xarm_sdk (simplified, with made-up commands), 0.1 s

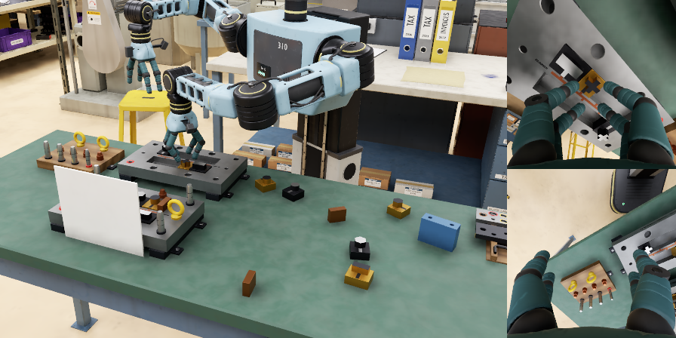R 303 -421 217, 0 0 -100, 0 100 0, 112, tips 19 -66 131, 19 66 131, -19 66 131, -19 -66 131. L 342 -129 89, -4 -3 -100, 96 -28 -3, 32, tips 18 24 131, 19 -24 131, -19 -17 130, -19 17 130. Base. Camera 1051 1060 717, -57 -70 -44, -78 62 1
right.set_servo_cartesian([302.7, -421.2, 217.0, -179.8, 0.1, 180.0])
right.set_gripper_position(850)
right.move_thumb(18.6, -65.9, 131.1)
right.move_index(18.6, 65.8, 131.2)
right.move_middle(-18.6, 65.7, 131.2)
right.move_ring(-18.6, -65.7, 131.2)
left.set_servo_cartesian([342.4, -129.1, 88.8, -178.0, 2.4, 73.6])
left.set_gripper_position(245)
left.move_thumb(18.3, 23.9, 130.7)
left.move_index(18.6, -24.5, 131.1)
left.move_middle(-18.6, -17.2, 130.1)
left.move_ring(-18.6, 17.2, 130.1)
base.move(0.0, 0.0, 0.0)

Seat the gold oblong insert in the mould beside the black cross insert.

right.set_servo_cartesian([302.7, -421.4, 217.0, -179.8, 0.1, 180.0])
right.move_thumb(18.6, -65.8, 131.2)
right.move_index(18.6, 65.7, 131.2)
left.set_servo_cartesian([346.0, -71.5, 103.6, -178.0, 2.4, 64.9])
left.set_gripper_position(246)
left.move_thumb(18.3, 24.2, 130.8)
left.move_index(18.6, -24.4, 131.4)
left.move_middle(-18.6, -22.7, 131.1)
left.move_ring(-18.6, 22.7, 131.1)
base.move(0.0, -0.1, 0.0)
